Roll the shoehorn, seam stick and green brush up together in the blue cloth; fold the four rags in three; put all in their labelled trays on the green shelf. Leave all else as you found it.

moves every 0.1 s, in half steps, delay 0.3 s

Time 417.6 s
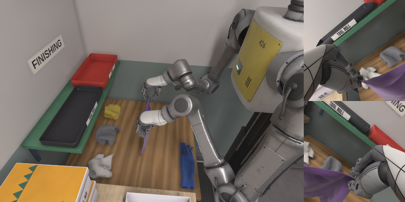C541 R504643421483598501402483507000t518545632i524561635m507561634r489556631e595645463 L500643369483598501598518492000t518454635i527446636m506449635r489448631e576642304

Rt500510496 Lt502481492
Rt500510496 Lt502481493
Rt500510496 Lt502481493
Rt500510496 Lt502481493
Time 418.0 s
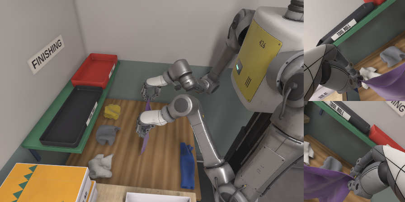C541 R504643421483598501402483507000t518545632i524561635m507561634r489556631e595645463 L500643369483598501598518492000t518454635i527447636m506449635r489448631e576642304

Rt500510496 Lt502481493
Rt500510496 Lt502481492
Rt500510496 Lt502481492
Rt500510496 Lt502481492
Rt500510496 Lt502481493
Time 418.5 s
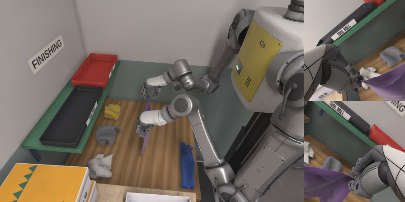C541 R504643421483598501402483507000t518545632i524561635m507561634r489556631e595645463 L500643369483598501598518492000t518454635i527446636m506449635r489448631e576642304

Rt500510496 Lt502481493
Rt500510496 Lt502481493
Rt500510496 Lt502481492
Rt500510496 Lt502481492
R506500499t500510496 L507498498501500498500t502481493
R522506497498500496500t500510496 L523504490501500496500t502481493
R542512495499500492500t500510496 L539512483499500492500t502481493
R551514494500500490500t500510496 L548514482499500492500t502481492
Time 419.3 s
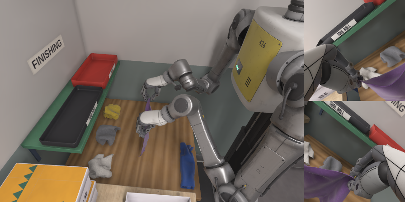C541 R504643421483598501402483507000t518545632i524561635m507561634r489556631e595645463 L500643369483598501598517492000t518454635i527447636m506449635r489448631e576642304

R551514494500502490500t500510496 L549514483499500492500t502481492
R545514495499500492500t500510496 L547514486497500490500t502481493
R544514496499500492500t500510496 L543514491499500489500t502481493
R542512498499500492500t500510496m499497499 L542514495499500492500t502481493e525502491
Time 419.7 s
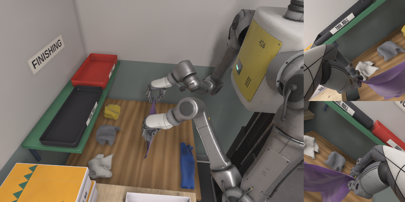C541 R512645420488599501401488508000t518545632i524561635m507561634r489556631e600646462 L508645366488599501599512492000t518454635i527446636m506449635r489448631e582643302

R544512496499500492500t500510496 L542512498499500494500t502481492e526500490
R542512495t500510496 L544512496499500494500t502481492
R541512497501500496500t500510496e531498506 L541510497499500494500t502481493
R541512497499500494500t500510496e528498507 L541510497499500494500t502481493
